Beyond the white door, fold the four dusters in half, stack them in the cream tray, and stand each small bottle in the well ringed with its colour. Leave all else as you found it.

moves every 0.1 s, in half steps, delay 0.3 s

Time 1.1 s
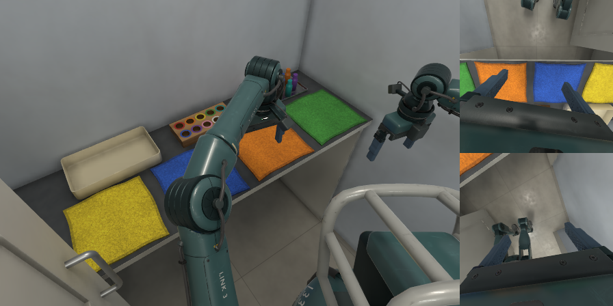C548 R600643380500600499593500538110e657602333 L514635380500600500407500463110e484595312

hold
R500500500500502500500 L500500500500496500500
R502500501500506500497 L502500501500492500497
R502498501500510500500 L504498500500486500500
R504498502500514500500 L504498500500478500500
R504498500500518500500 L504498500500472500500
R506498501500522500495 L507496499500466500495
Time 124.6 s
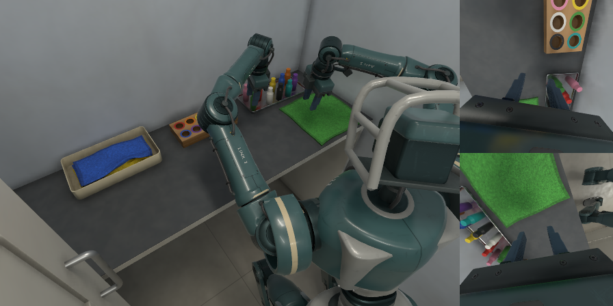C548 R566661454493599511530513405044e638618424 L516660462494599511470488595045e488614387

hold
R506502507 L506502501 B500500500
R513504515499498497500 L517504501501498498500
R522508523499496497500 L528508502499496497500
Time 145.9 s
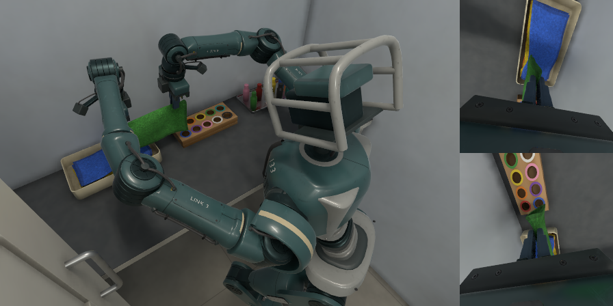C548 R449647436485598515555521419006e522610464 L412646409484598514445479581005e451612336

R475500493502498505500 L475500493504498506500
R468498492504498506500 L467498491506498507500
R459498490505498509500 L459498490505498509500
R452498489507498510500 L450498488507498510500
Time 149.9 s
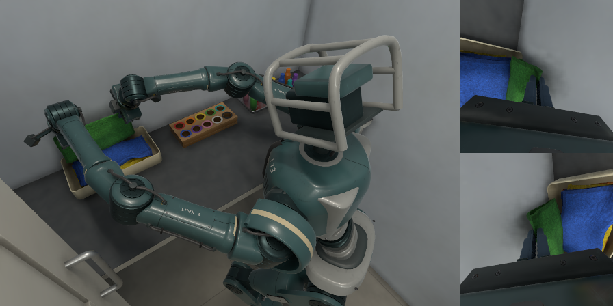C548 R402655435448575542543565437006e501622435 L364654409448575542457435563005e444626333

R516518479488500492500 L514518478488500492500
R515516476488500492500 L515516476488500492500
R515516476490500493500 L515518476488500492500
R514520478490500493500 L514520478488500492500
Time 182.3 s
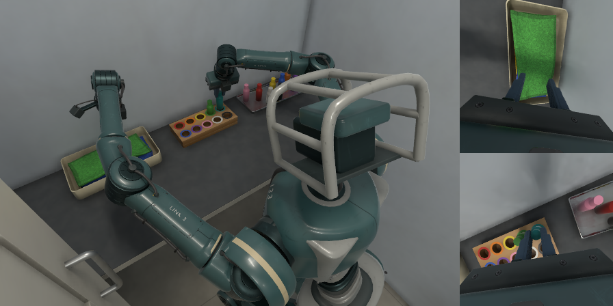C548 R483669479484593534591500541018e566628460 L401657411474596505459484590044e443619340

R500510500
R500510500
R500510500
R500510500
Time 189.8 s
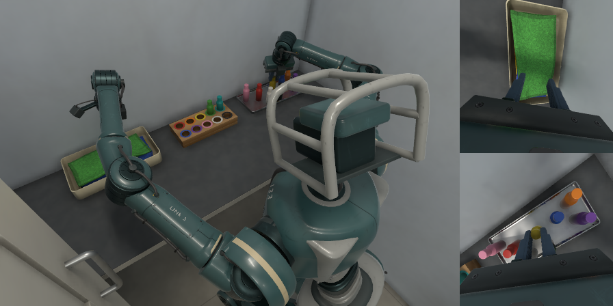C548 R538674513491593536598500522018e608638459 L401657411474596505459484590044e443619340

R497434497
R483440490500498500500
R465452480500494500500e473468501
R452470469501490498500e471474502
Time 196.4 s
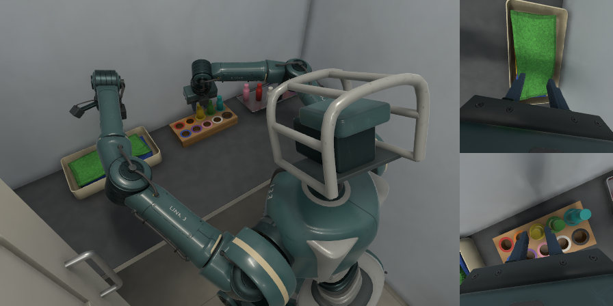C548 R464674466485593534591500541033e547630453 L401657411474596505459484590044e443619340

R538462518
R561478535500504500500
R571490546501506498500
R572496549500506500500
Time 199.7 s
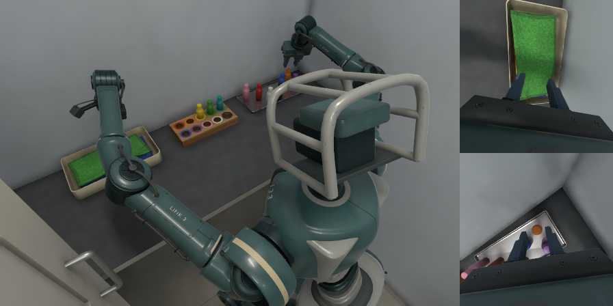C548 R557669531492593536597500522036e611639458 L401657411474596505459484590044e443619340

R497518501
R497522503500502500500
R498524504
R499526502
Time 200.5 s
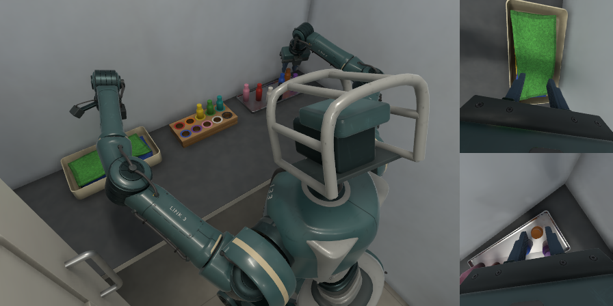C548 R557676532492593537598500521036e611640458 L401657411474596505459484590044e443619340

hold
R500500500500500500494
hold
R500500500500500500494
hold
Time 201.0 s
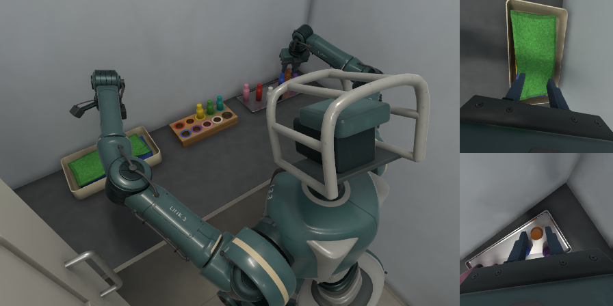C548 R557677532492593537598500521036e611641458 L401657411474596505459484590044e443619340

R500500500500500500494
hold
R500500500500500500494
hold
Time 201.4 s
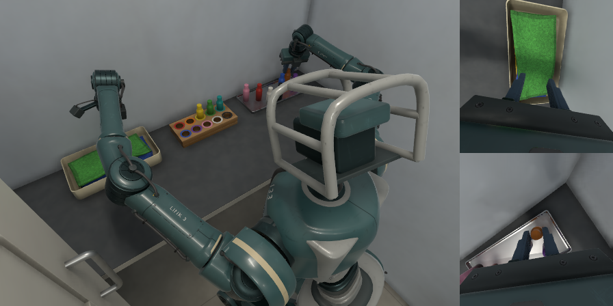C548 R557677532492593537598500521025e611641458 L401657411474596505459484590044e443619340

R500500500500500500494
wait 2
R500492500
R500484500e498488499
R500474500
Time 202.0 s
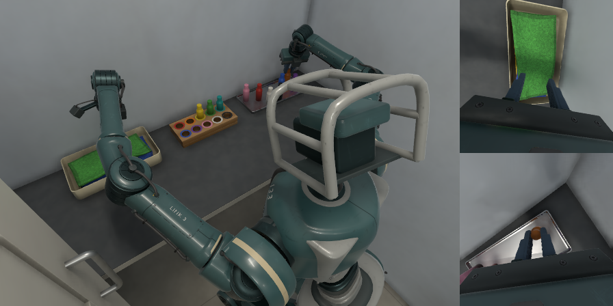C548 R557677532492593537598500521018e611641458 L401657411474596505459484590044e443619340

R500466500
R500458500
R498450499
R499440497
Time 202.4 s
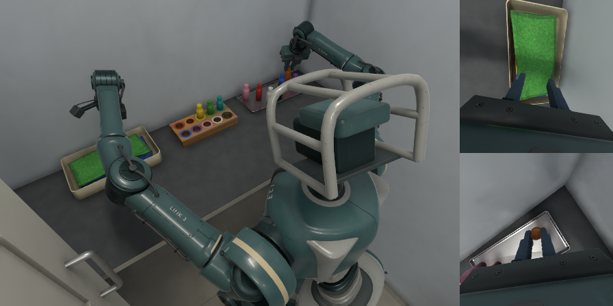C548 R557673532492593537598500521018e611639458 L401657411474596505459484590044e443619340

R497434497500498500500
R485440489500496500500
R470452480500494500500
R455470468500494500500
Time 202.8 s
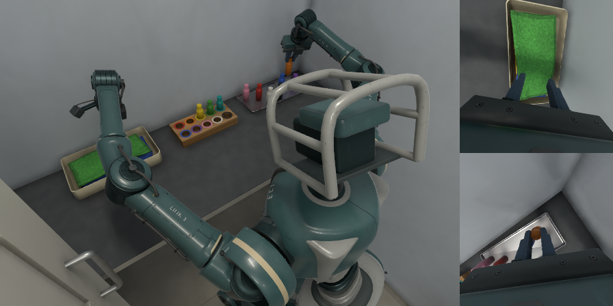C548 R556661532492593537598500522018e608636459 L401657411474596505459484590044e443619340

R445484462500492500500
R443492461500492500500
R441496460500492500500
R441496460500492500500
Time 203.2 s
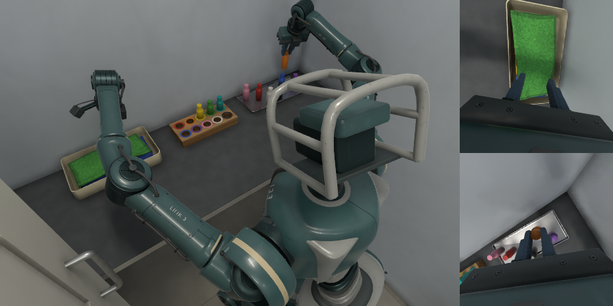C548 R549652526490593536597500526018e604632459 L401657411474596505459484590044e443619340

R441496460500494500500
R442496458500494500500e477486503
R442496458500494500500e478484501
R443496461500494500500
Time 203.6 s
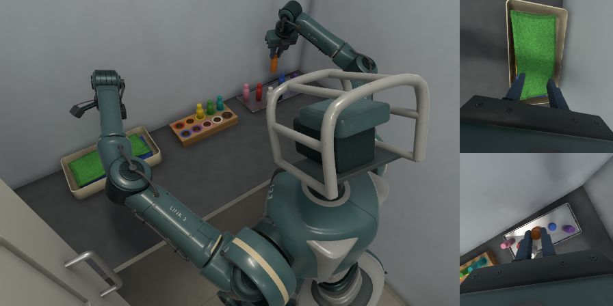C548 R536651518488593536595500531018e601631460 L401657411474596505459484590044e443619340

R443498461500494500500
R441498460499494502500
R442498458499494502500
R442498458500494500500
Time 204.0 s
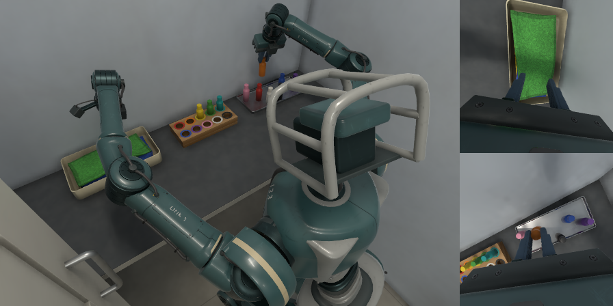C548 R524651509487593535594500535018e595628460 L401657411474596505459484590044e443619340

R441498460500494500500
R441498460500494500500
R443500461
R443500461
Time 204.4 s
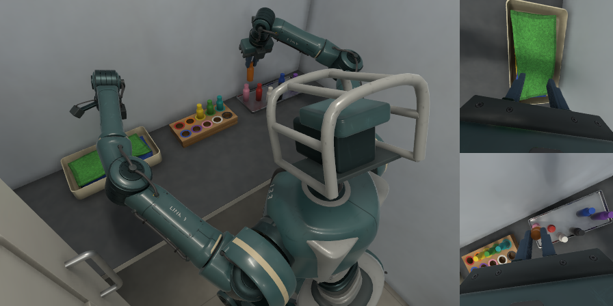C548 R511650500485593535592500540018e588626461 L401657411474596505459484590044e443619340

R441500460
R442500458
R444500459
R443500461
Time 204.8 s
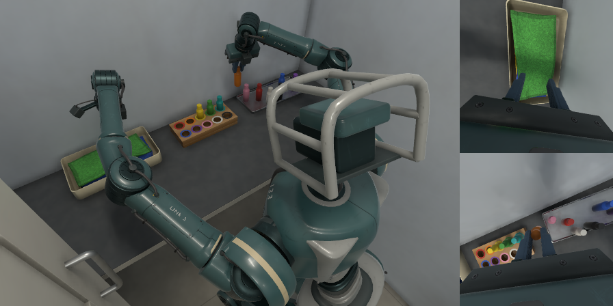C548 R501650492485593534591500541018e578624460 L401657411474596505459484590044e443619340

R441502460
R441502460e448486483
R443502461
R444500459
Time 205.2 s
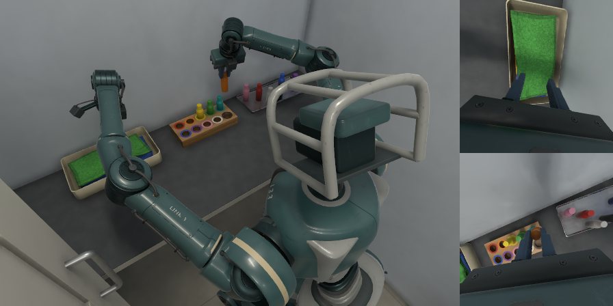C548 R486650482485593534591500541018e568622458 L401657411474596505459484590044e443619340

R444502459
R442502458
R441502460
R443504461500498500500
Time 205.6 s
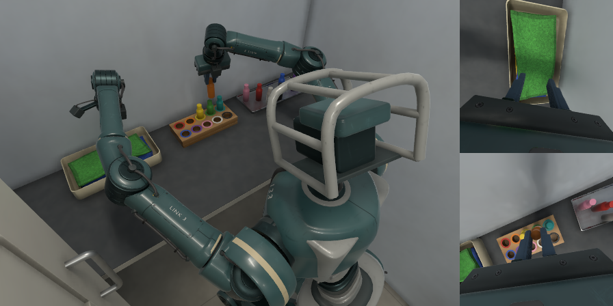C548 R474651473485593535591500541018e556620454 L401657411474596505459484590044e443619340

R445506462
R452520465
R462538474499500502500
R480550486
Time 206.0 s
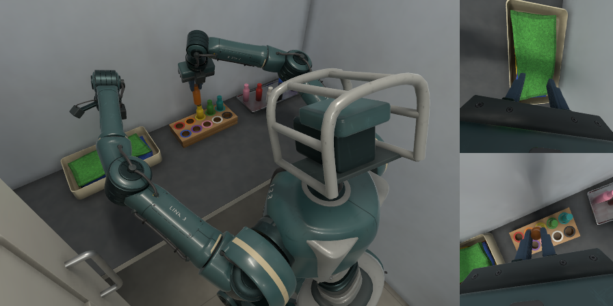C548 R462651465485593534591500542018e544619448 L401657411474596505459484590044e443619340

R493550497500500500500
R500544500
R500536500
R500528500
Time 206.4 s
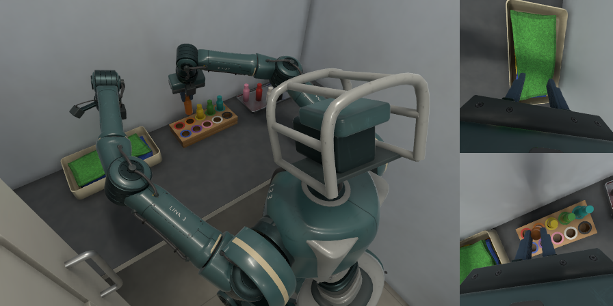C548 R455658460484593534591500542018e537622445 L401657411474596505459484590044e443619340

R502520501
R502510501
hold
hold
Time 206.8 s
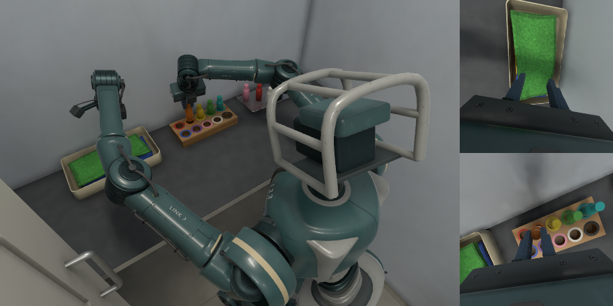C548 R455667460484593534591500542018e538626446 L401657412474596505459484590044e443619340

hold
R497500501
R495504502
R497508501500502500500
R499510502
R500510500
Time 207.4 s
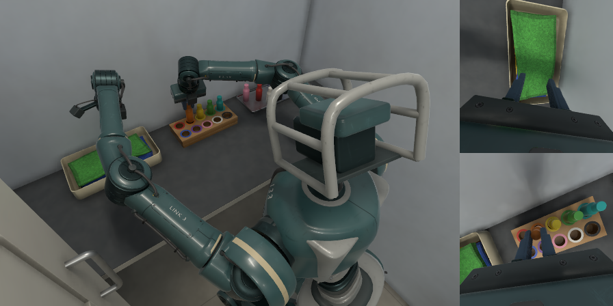C548 R455668460484593534591500542018e538627447 L401657411474596505459484590044e443619340

R500510500
R500510500
R500510500
R500510500
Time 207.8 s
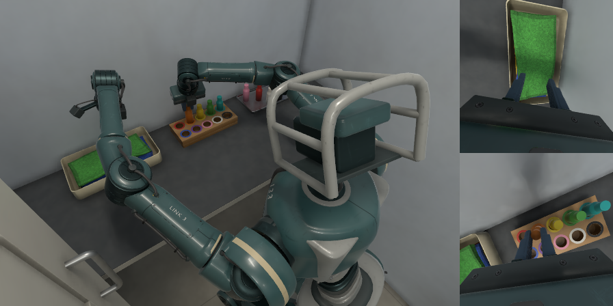C548 R454670460484593534591500541018e537628447 L401657411474596505459484590044e443619340

R500510500
R500510500
R500510500
R500510500
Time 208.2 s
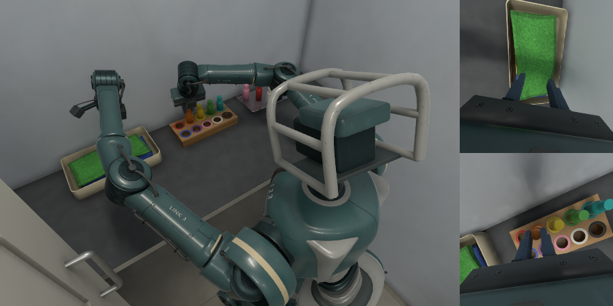C548 R454672460485593534591500541018e537629447 L401657411474596505459484590044e443619340

R500510500
R500508500
R500500500
hold
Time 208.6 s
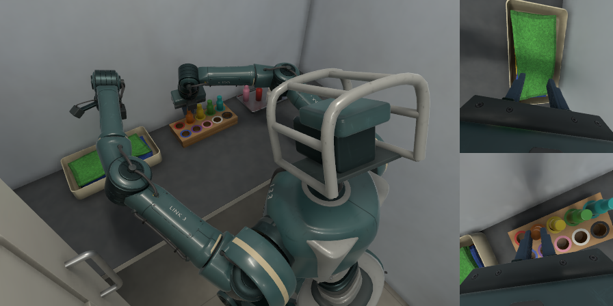C548 R454674460485593534591500541018e537630447 L401657411474596505459484590044e443619340

hold
hold
hold
hold
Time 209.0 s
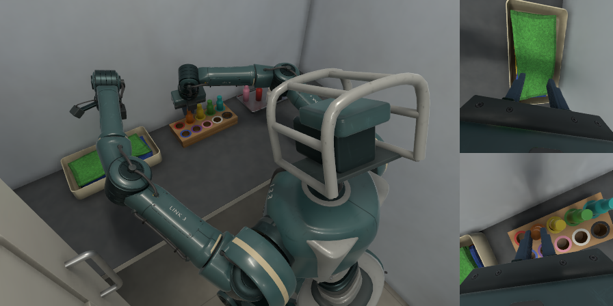C548 R454674460484593534591500541018e538630448 L401657412474596505459484590044e443619340

R500500500500500500515
hold
hold
hold
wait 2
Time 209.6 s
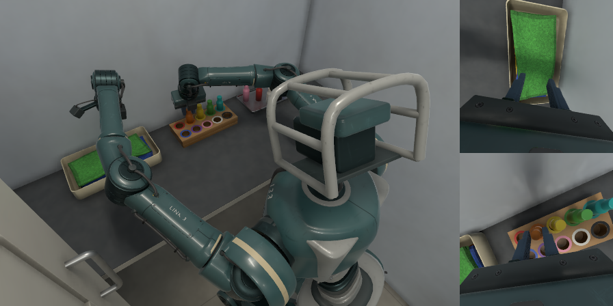C548 R454674460484593534591500541025e538630448 L401657411474596505459484590044e443619340

R500488500
R501474498
R505460498498498499500
R513454500499498497504
R538460513
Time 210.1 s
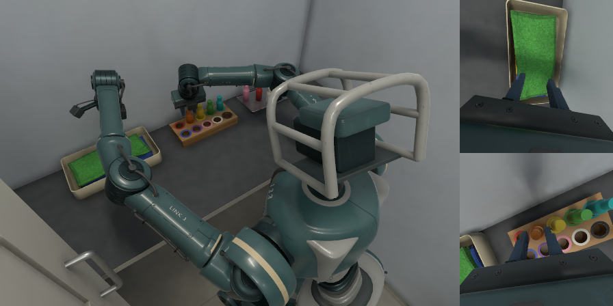C548 R455674460485593534591500541033e538629447 L401657412474596505459484590044e443619340

R560474528
R572488540
R573496542
R572500544500500500500
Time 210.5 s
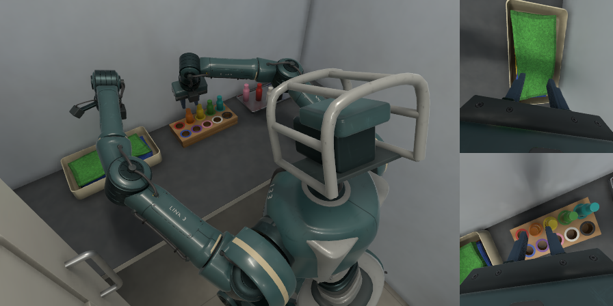C548 R457666460485593534591499542037e540625448 L401657411474596505459484590044e443619340

R572500544
R572500544
R572500544
R572500544
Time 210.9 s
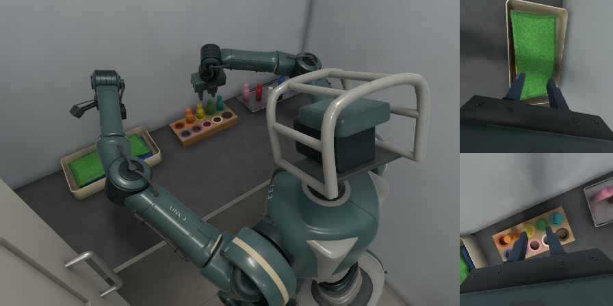C548 R472663469485593534591500542037e556626456 L401657411474596505459484590044e443619340

R572500544
R574500545
R572502544
R572502544
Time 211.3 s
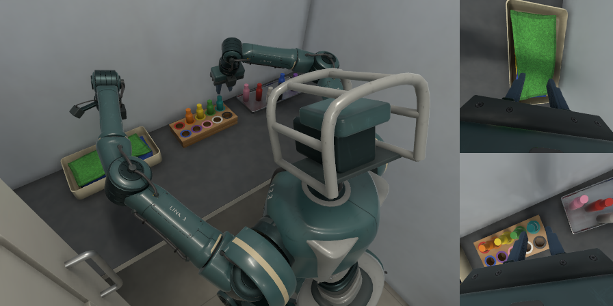C548 R490663479485593534591500542037e571628461 L401657411474596505459484590044e443619340

R571502546
R571502546
R569502545e556506493
R561508539
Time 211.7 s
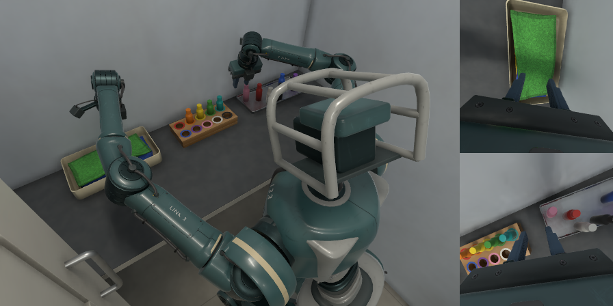C548 R503664488485593533591500542037e586631462 L401657411474596505459484590044e443619340

R547514532
R529520524
R516520518
R507512510
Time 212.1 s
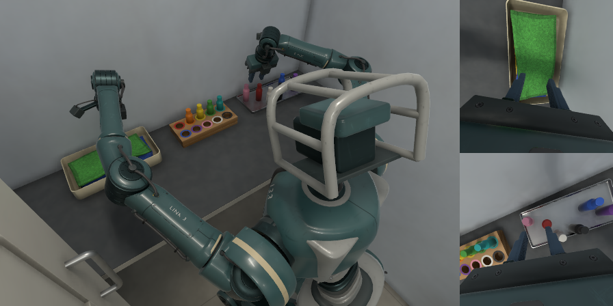C548 R520664498485593533591500542037e598633461 L401657411474596505459484590044e443619340

R501504503
hold
hold
R500506500
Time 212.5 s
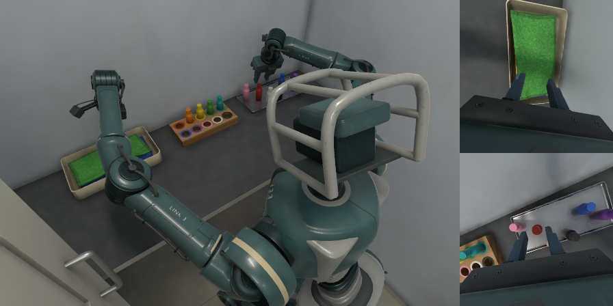C548 R524668502485593533591500542037e601635461 L401657411474596505459484590044e443619340

R499512502502502501500
R499520502
R497524501
R497528503
R497526503
